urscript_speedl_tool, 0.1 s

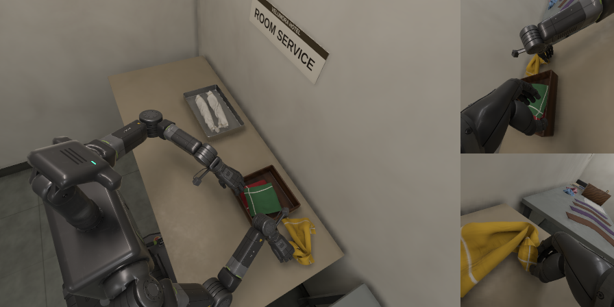R 322 1050 231, 23 96 12, 64 -6 -76, 11, tips 15 33 124, 21 60 125, 4 59 125, -12 58 122, -27 60 109. L 75 927 444, 13 99 6, -88 9 48, 45, tips 15 -17 124, 21 -77 126, 4 -77 126, -13 -77 122, -27 -79 109. Base. Camera 1875, 7 82 56, 100 -8 0

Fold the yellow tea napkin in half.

speedl(in_tool([0.000, 0.000, 0.000, 0.00, 0.00, 0.00]), a=5) # right
rq_move(239) # right
set_thumb([0.001, 0.032, 0.000]) # right
set_index([0.000, 0.000, 0.000]) # right
set_middle([0.000, 0.000, 0.000]) # right
set_ring([0.000, 0.000, 0.000]) # right
set_little([0.000, 0.000, 0.000]) # right
speedl(in_tool([0.000, 0.000, 0.000, 0.00, 0.00, 0.00]), a=5) # left
rq_move(135) # left
set_thumb([0.000, 0.000, 0.000]) # left
set_index([0.000, 0.000, 0.000]) # left
set_middle([0.000, 0.000, 0.000]) # left
set_ring([0.000, 0.000, 0.000]) # left
set_little([0.000, 0.000, 0.000]) # left
set_base([0.000, 0.000, 0.00])
